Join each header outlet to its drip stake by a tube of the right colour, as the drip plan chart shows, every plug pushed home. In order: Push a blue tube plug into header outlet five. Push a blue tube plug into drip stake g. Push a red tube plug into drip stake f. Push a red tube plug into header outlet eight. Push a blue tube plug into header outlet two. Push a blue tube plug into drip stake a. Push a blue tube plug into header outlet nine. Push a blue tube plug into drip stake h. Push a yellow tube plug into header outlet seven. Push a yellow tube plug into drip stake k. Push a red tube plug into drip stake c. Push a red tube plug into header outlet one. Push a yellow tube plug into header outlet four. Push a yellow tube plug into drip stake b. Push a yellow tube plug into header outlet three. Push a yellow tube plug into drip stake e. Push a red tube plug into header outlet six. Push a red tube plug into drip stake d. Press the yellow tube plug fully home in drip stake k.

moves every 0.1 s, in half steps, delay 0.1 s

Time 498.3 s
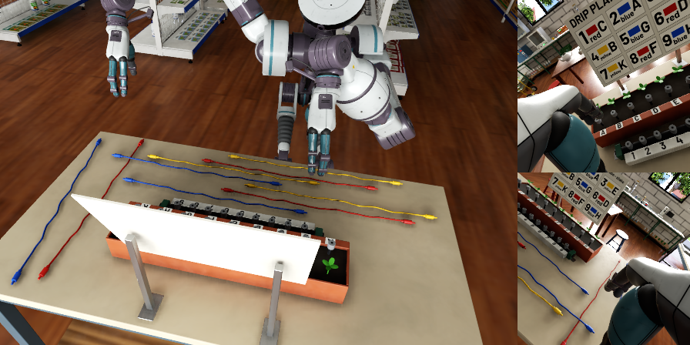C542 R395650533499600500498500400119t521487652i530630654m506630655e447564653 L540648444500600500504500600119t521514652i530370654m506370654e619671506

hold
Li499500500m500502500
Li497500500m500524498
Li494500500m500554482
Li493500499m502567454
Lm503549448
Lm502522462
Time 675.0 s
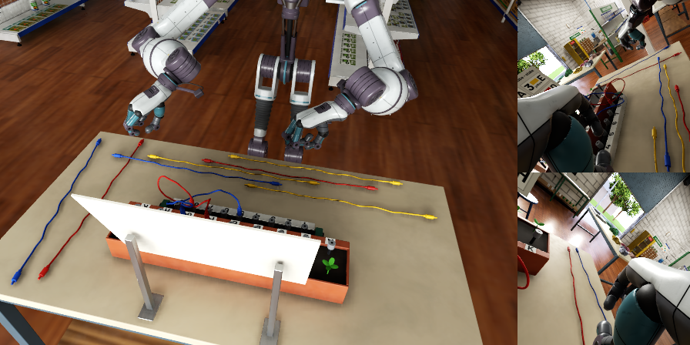C542 R411672492469595496430474433009t524538633i526579636m508555593e397652613 L536663466480597486592524530012t524465633i526419635m509446592e636662559

R420506564498534487500e480498547 L507486510481506488500
R420510564498534487500e479498549 L506486511481506488500
R421516563497534489500e481500549 L506488511481506488500
R421524563497536489500e486502550 L507488510480506489500
R421530563495536487500e487502551 L507486510480506489500
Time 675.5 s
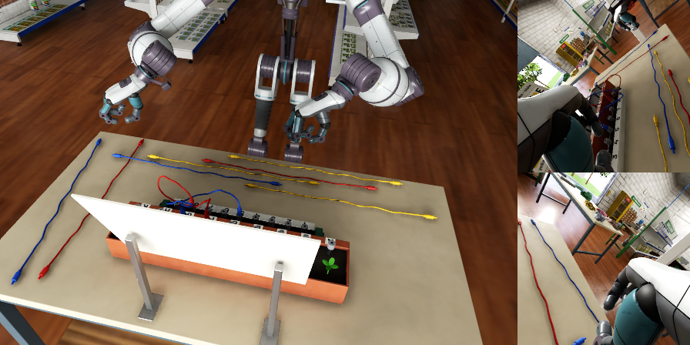C542 R390675509480598501410482459009t524538633i526579636m508555593e391652626 L538659468490595469596517521012t524465633i526419635m509446592e641660559

R420536564497536489500 L509488511481506488500
R422540564497534489500 L509488511481506488500
R421538563497534489500 L507484510478508488500
R422540564497534489500 L506486511480508489500
R426542560497532489500e495502543 L507488510481506488500
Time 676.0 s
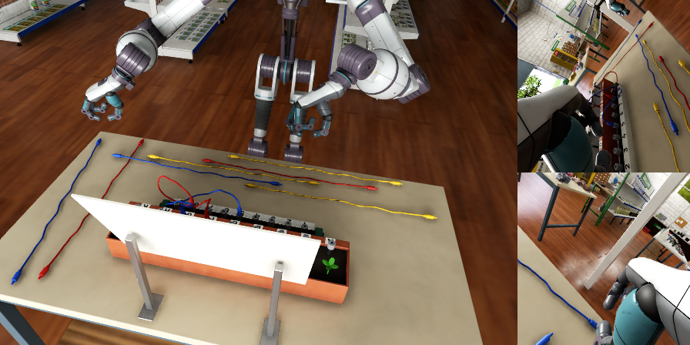C542 R369684527492600501401493491009t524538633i526579636m508555593e389653640 L541655470497587452599510512012t524465633i526419635m509446592e646658561

R433546555497530489500e497502538 L507490510481504488500
R447556541497522492500e505508530 L507490510481506488500
R465564528498514496500e510516521 L507490510483506489500
R485554513500508500500e510514510 L506492506487504493500
R497540503 L503498506493502496500
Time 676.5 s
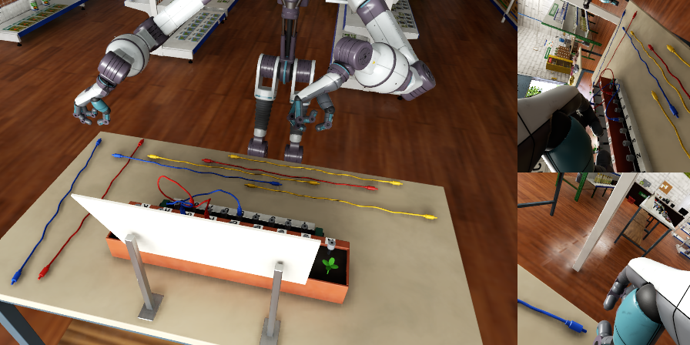C542 R356699538501600499401501512009t524538633i526579636m508555593e389655650 L543652472503578438600501507012t524465633i526419635m509446592e650655563

R501518499
L500500500499500499500
L500502500
R500500500
R499502499
R501512493
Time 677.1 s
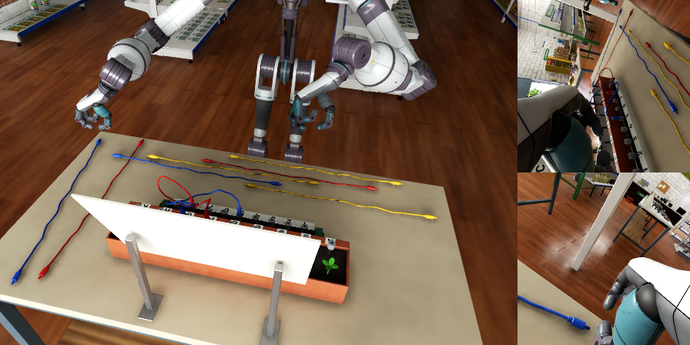C542 R356702538500600500401500512009t524538633i526579636m508555593e391657650 L543652473504576436600500506012t524465633i526419635m509446592e651655563

R504524484
R505536477
R504542476
R504540484
R501532496
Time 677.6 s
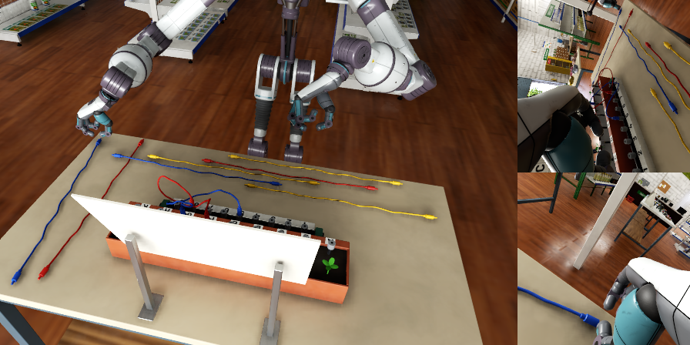C542 R357710534500600500401500512009t524538633i526579636m508555593e394660646 L543652473504576436600500506012t524465633i526419635m509446592e651655563

R500520500
R501516501
hold
hold
hold
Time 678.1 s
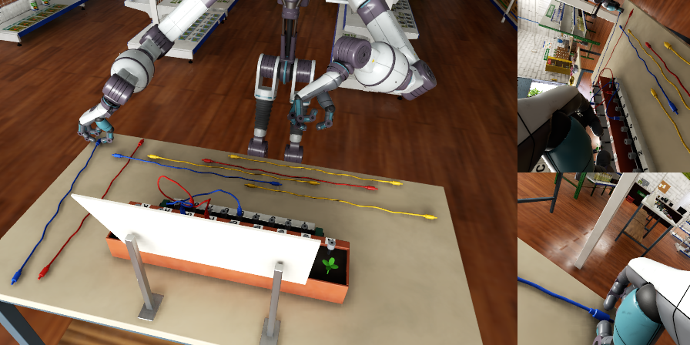C542 R357714533500600499401500512009t524538633i526579635m508555593e395662645 L543651473504576436600500506012t524465633i526419635m509446592e651655563

hold
Ri500499501
R500504500t500503500i501496501
Rt500504500
R503504500i500496501
Rt500503500i500496501
